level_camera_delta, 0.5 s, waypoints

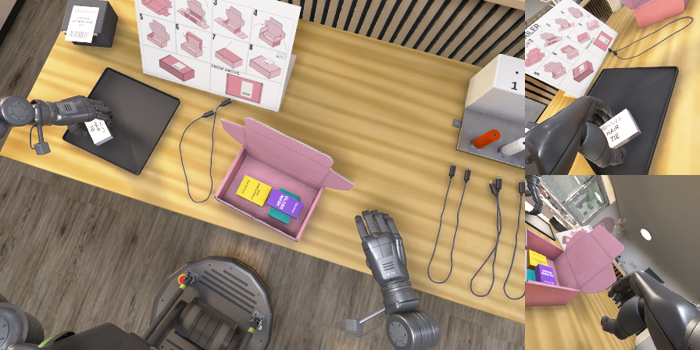R 217 799 64, -1 78 62, -33 -59 74, 36, tips 15 21 124, 21 72 126, 4 72 125, -12 73 122, -27 75 109. L -480 941 361, 0 100 0, -87 0 -49, 58, tips 15 -10 124, 21 -83 126, 4 -83 125, -12 -84 122, -27 -85 110. Base. Camera 1823, -1 97 23, 100 1 0

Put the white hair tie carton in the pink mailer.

R500500500500500500501t500500500i500500500m500499500r500499500l500500500 L500500500500500500485t500493500i500509500m500509500r500509500l500494498 B500500500
